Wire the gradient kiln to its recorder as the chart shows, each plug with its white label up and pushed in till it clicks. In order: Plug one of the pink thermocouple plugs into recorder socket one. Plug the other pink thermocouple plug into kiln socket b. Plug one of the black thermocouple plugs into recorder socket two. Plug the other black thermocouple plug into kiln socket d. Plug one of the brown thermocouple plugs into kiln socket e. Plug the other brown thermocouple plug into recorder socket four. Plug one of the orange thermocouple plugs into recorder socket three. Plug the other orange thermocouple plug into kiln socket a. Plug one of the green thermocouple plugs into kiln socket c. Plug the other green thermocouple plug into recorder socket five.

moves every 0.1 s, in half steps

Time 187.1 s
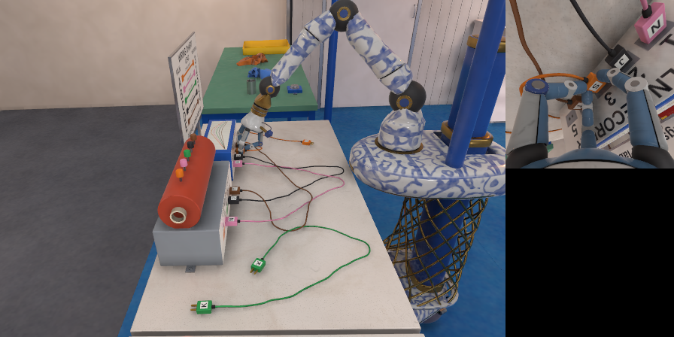C531 R488652545458591493410458488018t500486634i525505646m488501643e573540552

R480500498t500505498i483502495
R490500500500500502500
R496502500500496502500
R500500500500496504500
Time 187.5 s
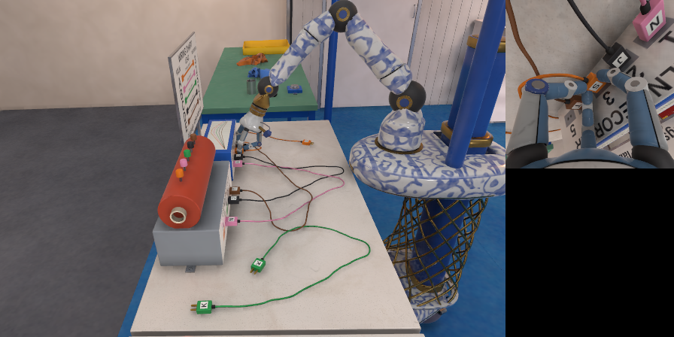C531 R487652545458590493410457488018t500487634i525506646m488502643e573540552

R504500500500496504500
R506500500500496502500i483500495
Rt500502499i483498494
Rt500501500m518496490
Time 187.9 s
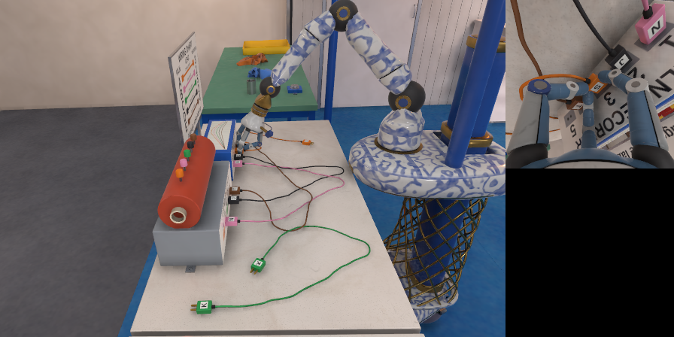C531 R487652545457590492411456485017t500489633i524509647m488504644e574540553

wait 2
Rt500500499i507504500m492504499
Ri511506500
Ri510506499m492504498
Rt500500501i505503500m492505499
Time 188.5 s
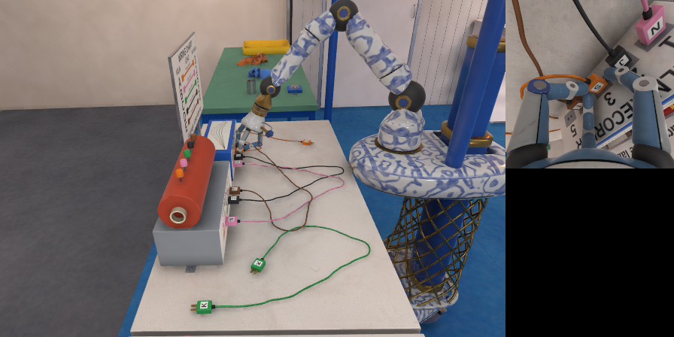C531 R488652545457590492411456486029t500489632i533514646m481507642e574540553

Rt500500501i498501500m496504502
Ri493500501m499503503
Ri493499501m502502503
Ri497499500m504503503
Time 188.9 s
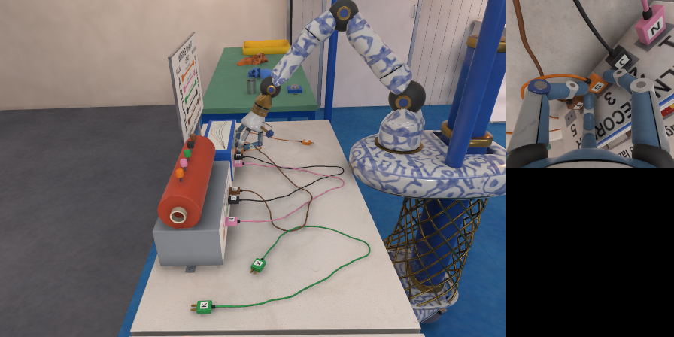C531 R488652545457590492411456486027t500489633i527514647m479510644e574540553

Rm504503503
Ri501500500m502504503
Rm500504501
Rm497504499
Rm493505498
R504490500m492504498
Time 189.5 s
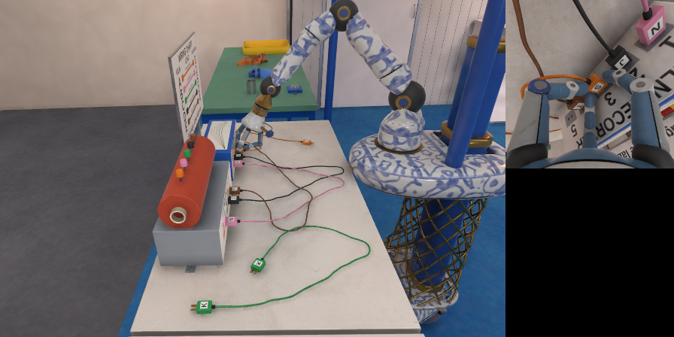C531 R488652545457590492411456486027t500489634i528514647m481511645e574540553

R510480500500498500500m492503498
R522470500500494500500m493502499
R532468501500488500500m500499501
R532472503500478500500i500501500m505498502
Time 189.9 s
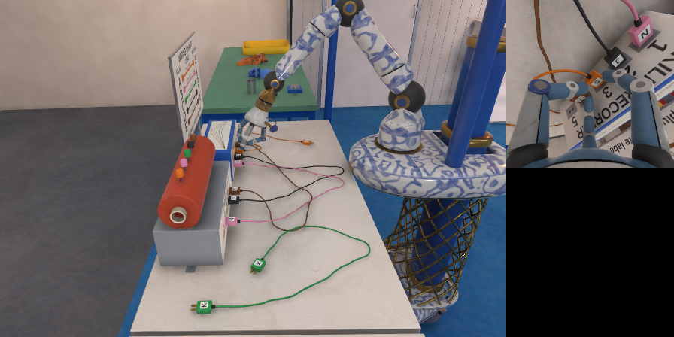C531 R492647544457590490412456482032t500489634i528514647m473513644e579536555

R528480505500468500500i500502500m507498503
R526486507500464500500
R526490511500462500500
R526494513500462500500m502500500
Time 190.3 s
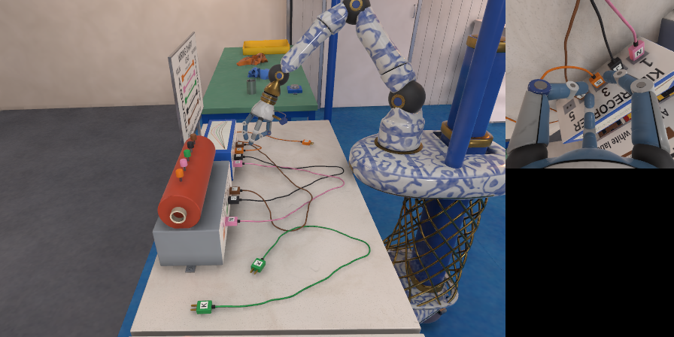C531 R498643545460590481419456461029t500489634i528516647m479512647e587537565

R526496517500462500500
R526496517500464500500m501500500
R526498517500464500500
R526498515500464500500
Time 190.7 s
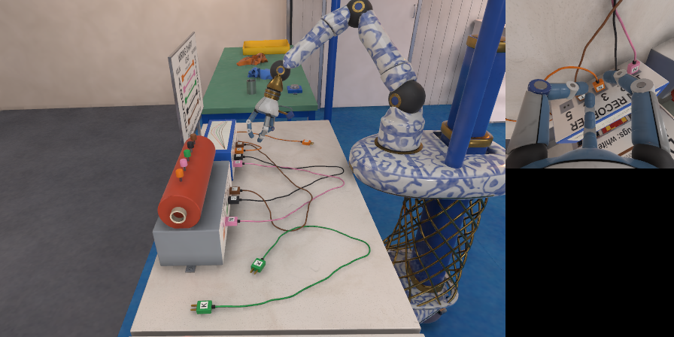C531 R504642549467590471433456440028t500489633i528516647m480512647e592541576

R524498517500462500500e521534550
R524500517500462500500
R524502517500464500500
R524500517500464500500
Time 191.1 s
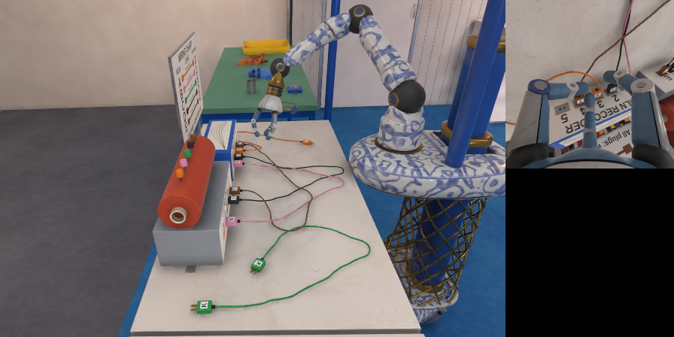C531 R510642552475590463452456424028t500489633i528516647m480512647e596548585

R524500517498464500500
R524500517500464500500
R524502517500462500500
R524502517500462500500
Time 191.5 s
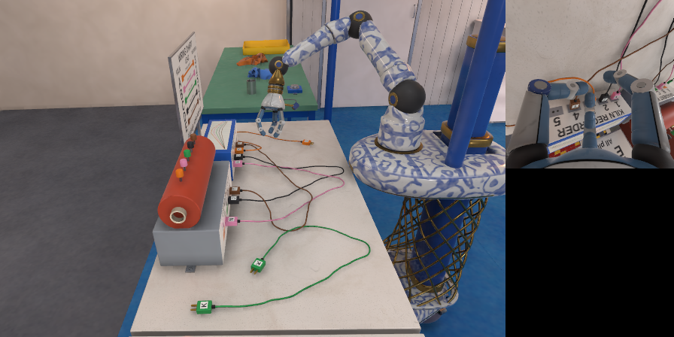C531 R515642555486589457475455414028t500489633i528516647m480512647e598554591

R524502517500464498500
R524500517500464498500
R522502515500464500500
R522502515500464500500
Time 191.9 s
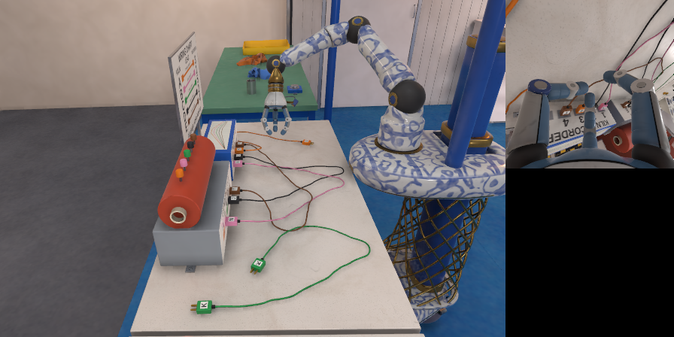C531 R520642559498589455499455411028t500489633i528516647m480512647e598558594

R524502515500462500500
R524502515500462500500
R524502517500464500500
R524502515500464500500
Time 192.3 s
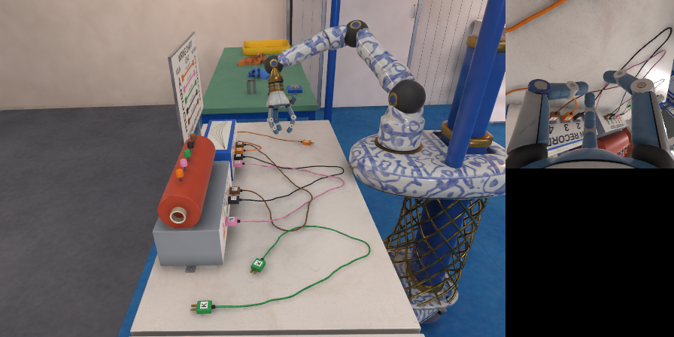C531 R526643563510589455523454414028t500489633i528516647m480512647e597562595

R524502515502464500500
R522504515502462500500
R522504515500462498500e492518504
R524504515500464498500e494518506
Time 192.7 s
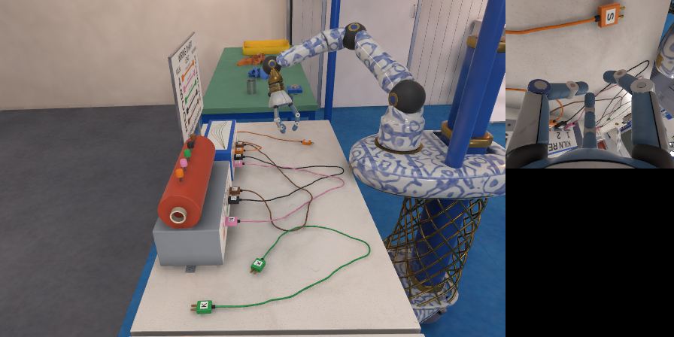C531 R531643566521589460546455423028t500489633i528516647m480512647e596564596

R524504515500464500500
R524504513500462500500
R524504513500462500500
R524506513500464500500
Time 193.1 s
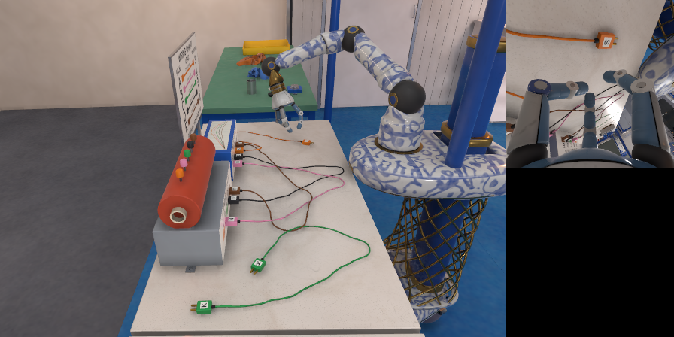C531 R537644570531589466565454439028t500489633i528516647m480512647e595566597

R526506513500464500500
R524508513502464498500
R524508513502462500500
R524510511500462500500
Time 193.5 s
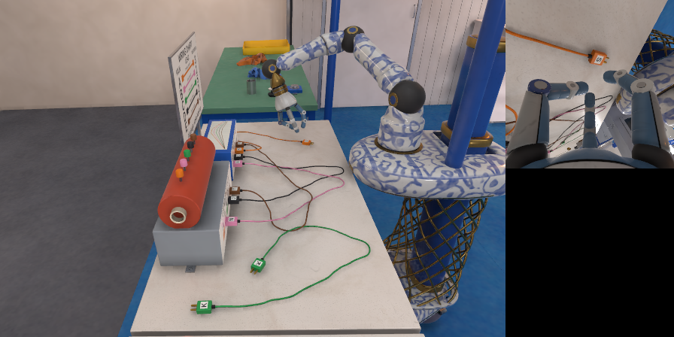C531 R542646573539589476579455458028t500489633i528516647m480512647e595567597

R524510509500464500500
R520510510500470498500
R516506508500476500500
R512506506500482500500e504506504
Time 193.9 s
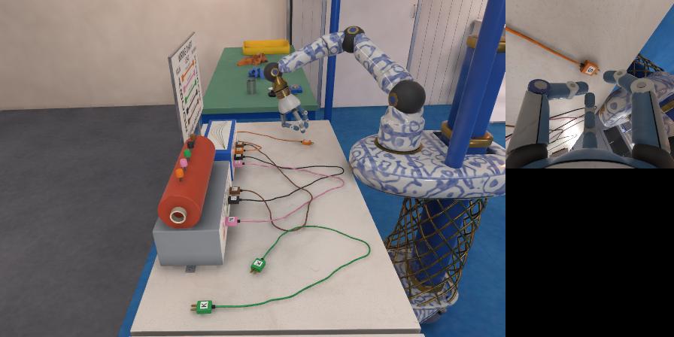C531 R547648575543589485586454477028t500489633i528516647m480512647e596567597

R508504504500488500500
R504502502500494500500
hold
hold
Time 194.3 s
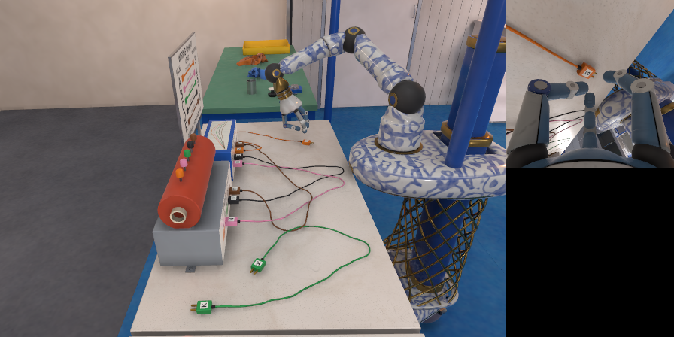C531 R548649576544589487587454482028t500489633i528516647m480512647e596568598

hold
R500504498
R500508494
R502516492
R504524490
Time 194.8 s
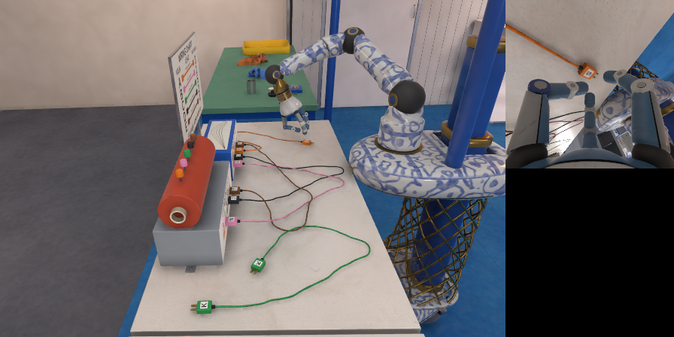C531 R548650575544589487587454482028t500489633i528516647m480512647e596568598

R504534490502502498500
R502538492
R500536496
R500530498
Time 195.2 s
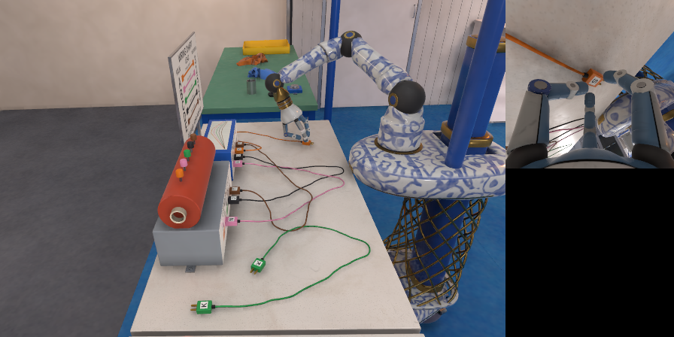C531 R549658574545588488586453481028t500489633i528516647m480512647e594572599

R500522498
R500514500
R500506500
hold
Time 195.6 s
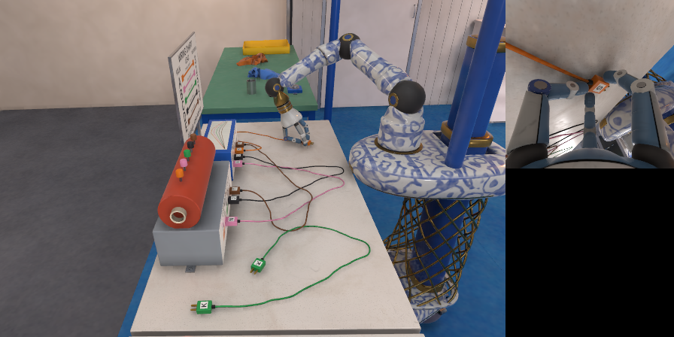C531 R549661573545589488587454481028t500489633i528516647m480512647e593573599

hold
hold
Ri492496502m510494499
Ri484491494m516490492
Ri483490493m516491491
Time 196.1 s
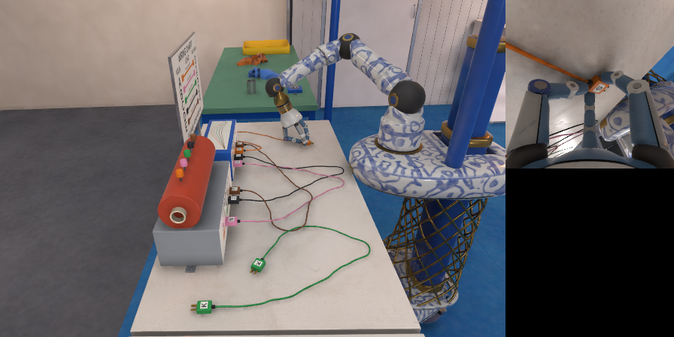C531 R549661573545589488587454481019t500489633i523513648m486507646e593573599

Ri483491492m510495498
Ri482494492m517494490
Ri481496492
hold
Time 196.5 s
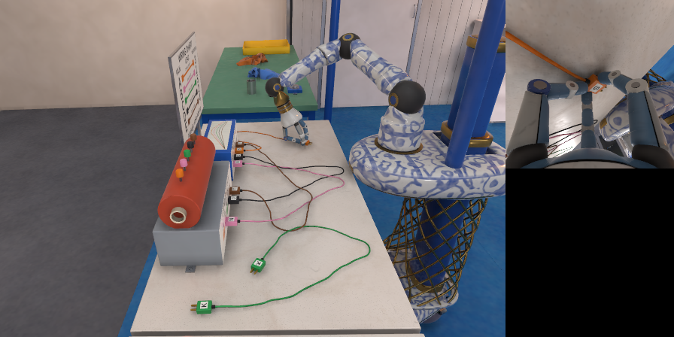C531 R548661573545589488587454481017t500488634i522510646m487502644e593573599

Rm517497490
Ri482495492
Ri482494492
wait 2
R498490494
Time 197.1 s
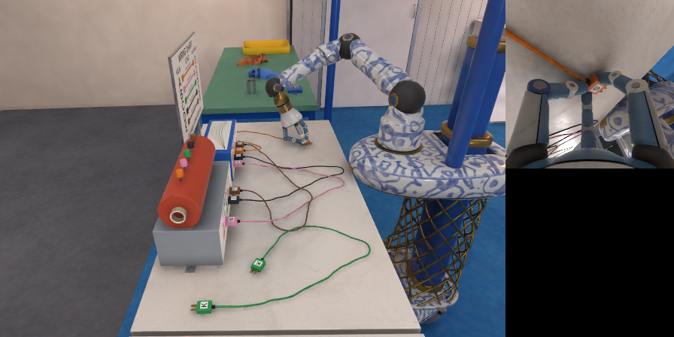C531 R549661573545589488587454481017t500488634i522510646m486502644e593573599

R496480484500502500500e500494498
R493464472500510500500e502486496
R489454464500518500500
R485452454498526500500
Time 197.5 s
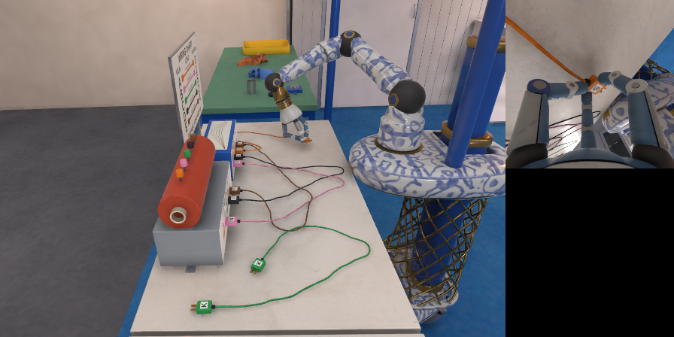C531 R547654568543589485585454475017t500488634i522510646m486502644e593570598

R483458444498534500500
R481466436498538500500
R480474432498538500500
R480482428498538502500
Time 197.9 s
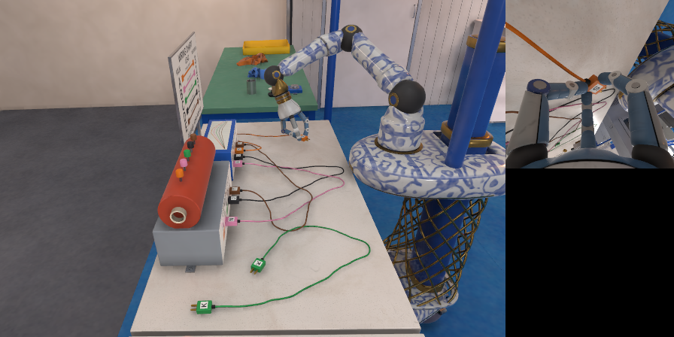C531 R543647555538589474576454455017t500488634i522510646m486502644e592565595

R478488428498538502500
R478492426498538500500e492492490
R478494428498538500500e492492490
R478496426498538502500
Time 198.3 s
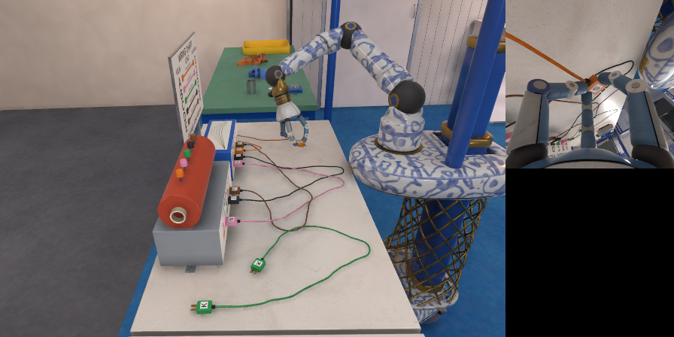C531 R539645541530589466564455438017t500488634i522510646m486502644e590562592

R478496426498538502500
R478498426498538502500
R478500426498538502500
R478500426498540502500
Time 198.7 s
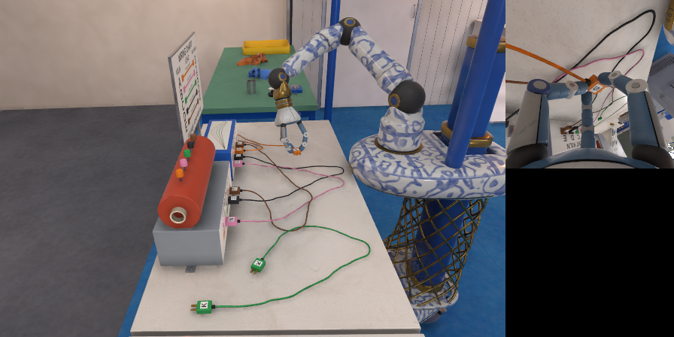C531 R534645523518589459542455421017t500488634i522510646m486502644e587557587

R478500426498540502500
R480498426498538502500
R480498426498538502500
R478500426498538502500
